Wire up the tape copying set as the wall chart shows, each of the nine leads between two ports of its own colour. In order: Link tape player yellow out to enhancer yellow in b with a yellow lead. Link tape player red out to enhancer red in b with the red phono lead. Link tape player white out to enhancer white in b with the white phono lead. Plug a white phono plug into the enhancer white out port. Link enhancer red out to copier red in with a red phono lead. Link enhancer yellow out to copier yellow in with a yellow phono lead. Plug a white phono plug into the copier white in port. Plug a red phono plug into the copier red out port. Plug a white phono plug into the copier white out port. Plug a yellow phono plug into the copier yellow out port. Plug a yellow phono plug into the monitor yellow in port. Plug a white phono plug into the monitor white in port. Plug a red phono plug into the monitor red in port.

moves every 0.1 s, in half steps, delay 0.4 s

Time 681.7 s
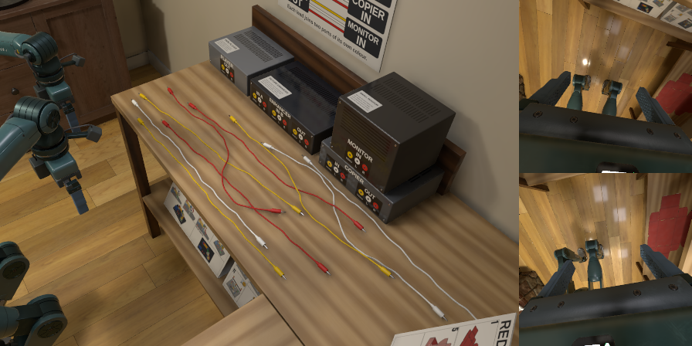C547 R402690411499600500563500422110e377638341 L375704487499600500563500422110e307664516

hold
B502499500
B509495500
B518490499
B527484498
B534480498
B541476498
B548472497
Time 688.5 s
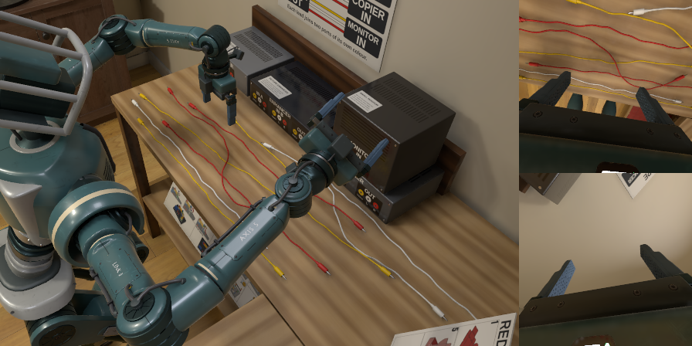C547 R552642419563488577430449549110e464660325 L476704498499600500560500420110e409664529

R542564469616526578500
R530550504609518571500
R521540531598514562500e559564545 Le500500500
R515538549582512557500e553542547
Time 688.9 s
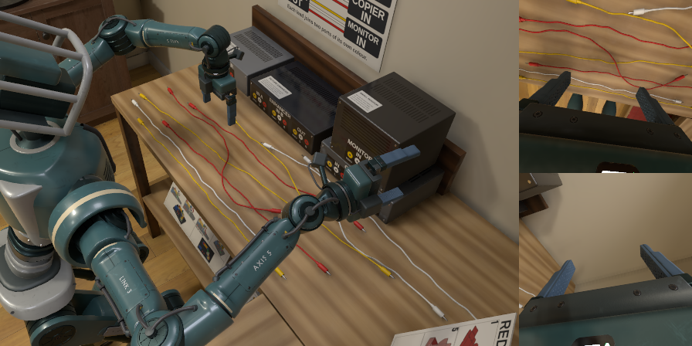C547 R572655394591500541507402483110e467673323 L476704498499600500560500420110e409664529

R509542557569512556500e550522549
R505560557552514557500e541510544
R499570544537518555500e532496536
R493574531524522552500e524488529
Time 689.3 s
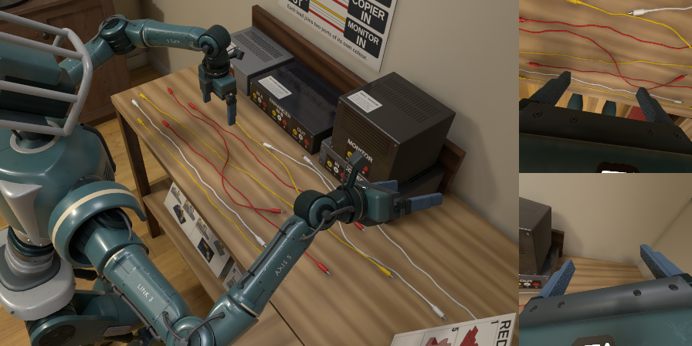C547 R578665396592519535540452422110e477688329 L476704498499600500560500420110e409664529

R490574517516526547500e519482523 Le497498501
R488570509511526544500e514480520 Le497500501
R486562501508528540500e512480519 Le500502500
R482554496506530536500e510478518
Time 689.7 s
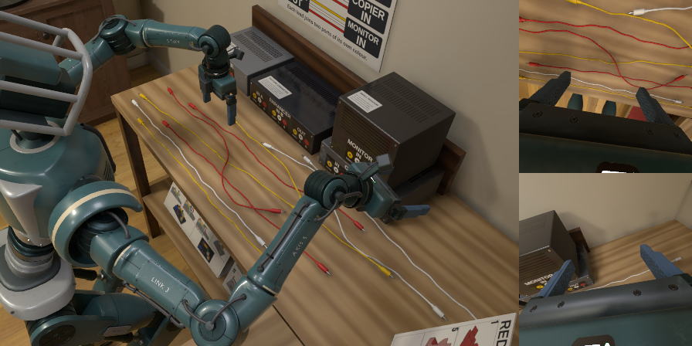C547 R578678407583543535539500408110e486690339 L476704498499600500560500420110e409664529

R480548487502534534500e508476517
R480540483500534531500e508474517
R479532478498534527500e504472512
R479526473498536522500e502472508
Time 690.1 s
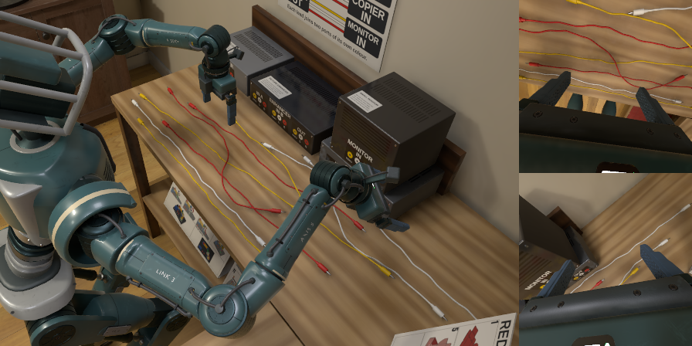C547 R575692409572565523517516403110e489686343 L476704498499600500560500420110e409664529

R479520469497536520500e502474508
R480516467496536518500e500478507
R481510465495536516500e503478511
R480506464494534513500e499474506
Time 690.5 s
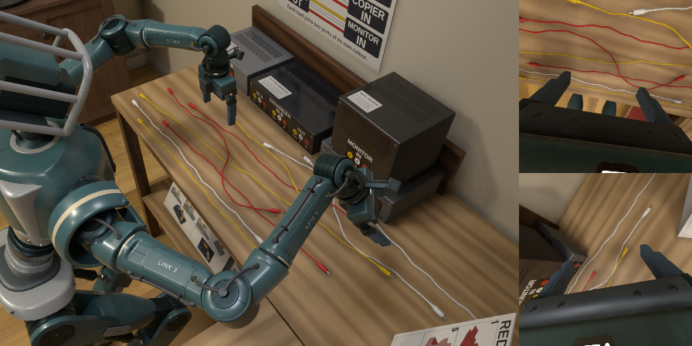C547 R571700404561579506488517402110e491681346 L476704498499600500560500420110e409664529

R481502462494532510500e496476502
R482498463493530507500e496478502
R483498466494530506500e496480502
R485496467494528506500e496482502
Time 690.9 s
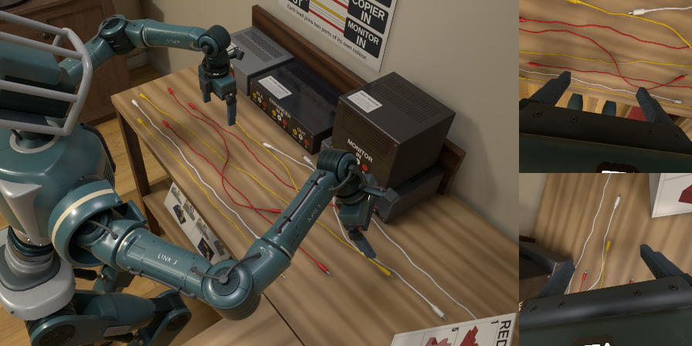C547 R567703397550586489461511409110e491676348 L476704498499600500560500420110e409664529

R485494470495524504500e498484503
R488494474495520504500e496488500
R489494477496518502500e496486500
R491496480496516502500e496488500
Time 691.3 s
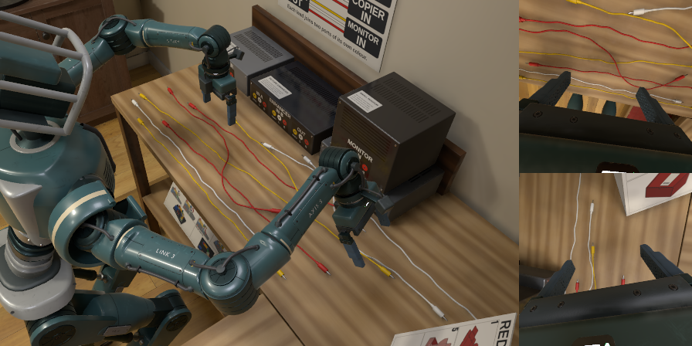C547 R563702389542587475441505419110e491671348 L476704498499600500560500420110e409664529

R493496484497512501500e497492501
R495498490497508501500e497492501
R497496493e498496499
R498498496500502500500
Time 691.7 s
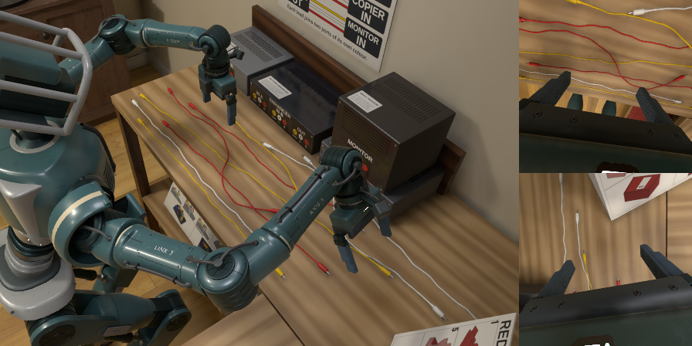C547 R561701384536587466430501429110e490668349 L476704498499600500560500420110e409664529

R498500499500502500500
R500502500
hold
R500500500500500500497 L500500500500500500497
